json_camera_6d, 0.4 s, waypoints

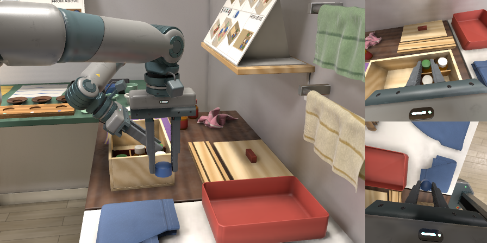R -42 95 791, -1 94 35, -98 6 -17, 36. L -76 70 1076, 74 56 37, 20 35 -92, 29. Base. Camera 532, 0 -94 -35
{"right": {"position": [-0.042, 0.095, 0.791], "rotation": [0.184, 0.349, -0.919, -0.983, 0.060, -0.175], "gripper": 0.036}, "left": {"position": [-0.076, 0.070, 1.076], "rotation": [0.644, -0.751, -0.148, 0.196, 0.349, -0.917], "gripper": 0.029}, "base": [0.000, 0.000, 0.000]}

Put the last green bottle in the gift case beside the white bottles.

{"right": {"position": [-0.042, 0.095, 0.791], "rotation": [0.185, 0.347, -0.919, -0.983, 0.060, -0.175], "gripper": 0.030}, "left": {"position": [-0.077, 0.060, 1.072], "rotation": [0.645, -0.750, -0.148, 0.196, 0.349, -0.917], "gripper": 0.044}, "base": [0.000, 0.000, 0.001]}
